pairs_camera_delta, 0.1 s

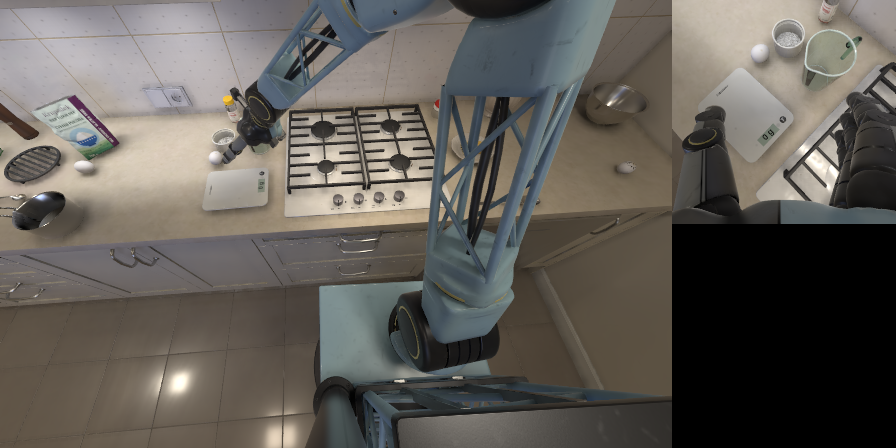R -259 -252 774, -45 6 89, 68 -63 38, 152, tips 0 -93 176, 30 90 178, 0 90 178, -30 90 178. Base. Camera 713, 0 -49 -87

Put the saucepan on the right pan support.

position x=-47 y=+14 z=-9 rotation rx=+2.0 ry=-3.4 rz=-1.8 thumb thumb_x=+0 thumb_y=+0 thumb_z=+0 index index_x=+0 index_y=+0 index_z=+0 middle middle_x=+0 middle_y=+0 middle_z=+0 ring ring_x=+0 ring_y=+0 ring_z=+0 | base forward=+0 left=+0 turn_left=+0.0
